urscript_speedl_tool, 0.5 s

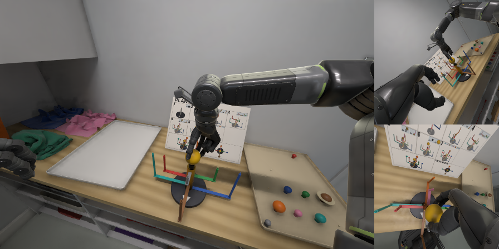R 44 311 305, -32 88 -34, 60 47 65, 46, tips 14 17 124, 24 78 126, 6 77 125, -10 43 56, -22 42 51. L -268 197 112, 30 91 29, -65 42 -63, 42, tips 15 -18 124, 24 -75 125, 6 -75 125, -10 -40 66, -22 -39 59. Base. Head -23 23. Camera 1275, 4 53 85, 100 -7 0

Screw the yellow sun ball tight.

speedl(in_tool([0.001, -0.002, 0.003, 0.00, -0.10, -0.19]), a=5) # right
rq_move(133) # right
set_thumb([-0.011, -0.038, 0.006]) # right
set_index([0.002, 0.021, 0.003]) # right
set_middle([0.000, 0.018, 0.003]) # right
set_ring([0.000, 0.000, 0.000]) # right
set_little([0.000, 0.000, 0.000]) # right
speedl(in_tool([0.000, 0.001, 0.000, 0.00, 0.00, 0.00]), a=5) # left
rq_move(143) # left
set_thumb([0.000, 0.000, 0.000]) # left
set_index([0.000, 0.000, 0.000]) # left
set_middle([0.000, 0.000, 0.000]) # left
set_ring([0.000, 0.000, 0.000]) # left
set_little([0.000, 0.000, 0.000]) # left
set_base([0.000, 0.000, 0.000])
set_head([0.00, 0.00])
